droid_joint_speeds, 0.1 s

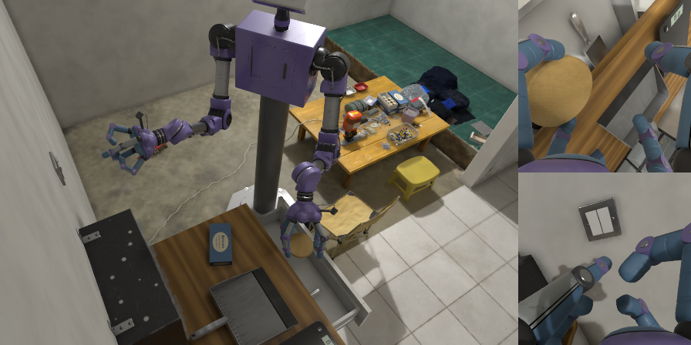R joints 21 -8 103 -46 -44 -160, 781 -345 449, 86 -49 10, -17 -48 -86, 14, tips 0 0 179, 34 0 132, 0 34 132, -34 0 132. L joints 20 12 104 29 -104 -82, 706 390 220, 60 26 -75, 23 85 48, 136, tips 0 77 179, 78 1 179, -1 -79 179, -77 0 179. Camera 1441 464 1443, -62 -22 -75, -39 92 5

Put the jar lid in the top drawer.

[0.00, -0.01, 0.00, -0.01, 0.00, 0.00, 0.92, 0.000, 0.000, 0.000, 0.000, 0.000, 0.000, 0.000, 0.000, 0.000, 0.000, 0.000, 0.000, 0.01, 0.03, -0.06, -0.09, 0.03, 0.26, 0.38, 0.000, 0.000, 0.000, 0.000, 0.000, 0.000, 0.010, 0.003, -0.001, 0.000, 0.000, 0.000]
